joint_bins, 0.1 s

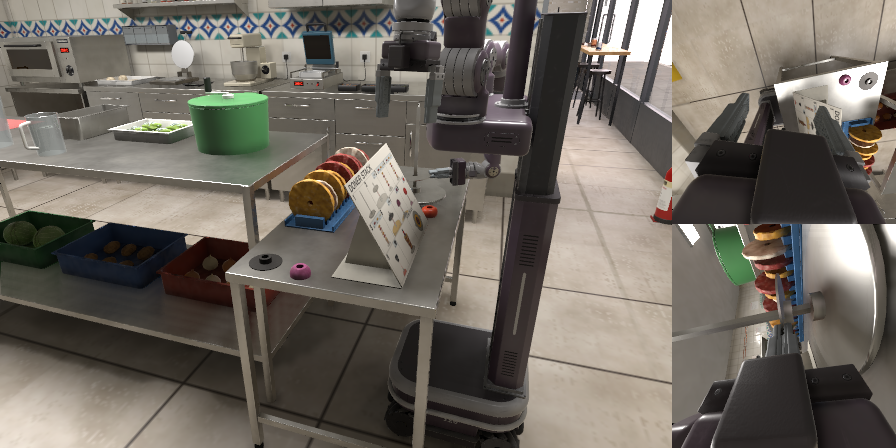R joints 107 92 46 42 -128 -86 90, 189 -368 781, 93 36 -6, -6 -1 -100, 3. L joints 77 2 -3 129 0 46 -9, 125 476 1169, 3 10 -99, 93 -36 -1, 94. Torso joints 791. Base. Camera -49 1300 1328, 33 -85 -41, -94 -35 -3

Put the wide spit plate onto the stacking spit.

129 132 130 121 128 129 130 43 128 128 128 128 128 127 128 255 129 128 128 128
